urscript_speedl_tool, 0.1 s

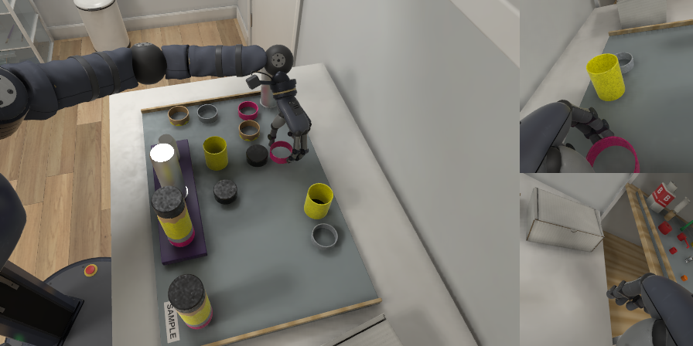R -157 519 -69, 0 100 0, 98 0 -22, 96, tips 15 -12 123, 21 106 124, 4 106 125, -13 107 122, -28 104 102. L 73 708 558, -24 94 -24, -71 0 70, 53, tips 15 -12 124, 24 -80 125, 6 -80 125, -9 -40 60, -21 -40 54. Base. Camera 772, 2 83 56, 100 -2 0

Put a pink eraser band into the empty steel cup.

speedl(in_tool([0.000, 0.000, 0.000, 0.00, 0.00, 0.00]), a=5) # right
rq_move(0) # right
set_thumb([0.000, 0.000, 0.000]) # right
set_index([0.000, 0.000, 0.000]) # right
set_middle([0.000, 0.000, 0.000]) # right
set_ring([0.000, 0.000, 0.000]) # right
set_little([0.000, 0.000, 0.000]) # right
speedl(in_tool([0.206, 0.059, -0.106, -0.11, -0.02, 0.30]), a=5) # left
rq_move(152) # left
set_thumb([0.000, 0.000, 0.000]) # left
set_index([0.000, 0.000, 0.000]) # left
set_middle([0.000, 0.000, 0.000]) # left
set_ring([0.000, 0.000, 0.000]) # left
set_little([-0.002, -0.005, -0.012]) # left
set_base([0.000, 0.000, 0.00])
